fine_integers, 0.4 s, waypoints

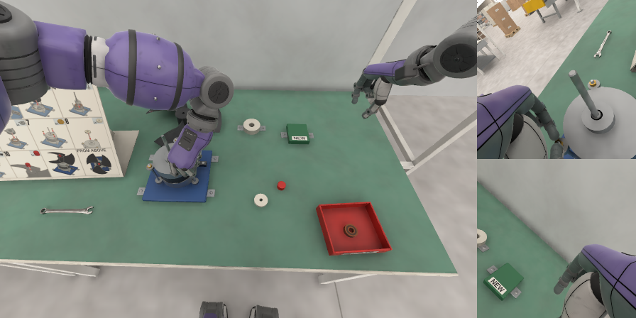R 530 -268 202, 0 0 -100, 97 23 0, 22, tips 15 21 124, 15 73 126, 7 43 74, -10 40 66. L 384 151 93, 6 1 -100, 86 -52 5, 0, tips 18 -34 107, 19 -55 108, 6 -44 65, -10 -42 57. Base. Head 4 55. Camera 114 5 538, 57 4 -82, 8 -100 0
53027,-26800,20201,19515,24600,-42,2246,1481,2071,12444,1513,7305,12569,668,4329,7391,-982,3994,6582,38385,15141,9348,27159,15364,958,15,1754,-3424,10700,1928,-5452,10773,648,-4427,6490,-993,-4221,5743,0,0,0,754,9615

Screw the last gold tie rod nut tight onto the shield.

52992,-26780,20179,19511,24599,-40,2249,1490,2051,12445,1508,7222,12569,665,4398,7326,-984,3993,6591,38370,15340,9348,28496,12605,1023,42,1855,-3871,10464,1994,-5086,10549,646,-4429,6481,-993,-4226,5827,48,45,1,762,9612
